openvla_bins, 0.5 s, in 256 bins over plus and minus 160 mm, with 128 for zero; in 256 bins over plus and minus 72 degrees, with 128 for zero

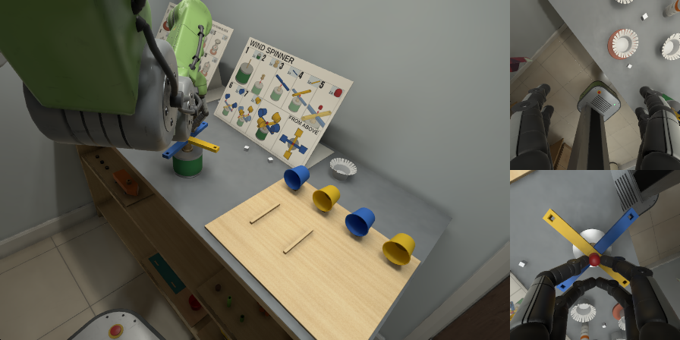R -185 -121 790, -18 80 58, -91 9 -40, 13, tips 18 -14 146, 18 14 146, -18 7 143, -18 -5 143. L -464 -276 774, -12 77 63, 99 4 14, 126, tips 18 74 147, 18 -74 147, -18 -74 147, -18 74 147. Base. Camera 568, 12 -76 -63

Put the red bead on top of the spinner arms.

127 134 134 128 128 128 0 128 128 128 128 128 128 128 128 128 128 128 128 128 128 128 128 128 128 255 128 128 128 128 128 128 128 128 128 128 128 128 128 128 128
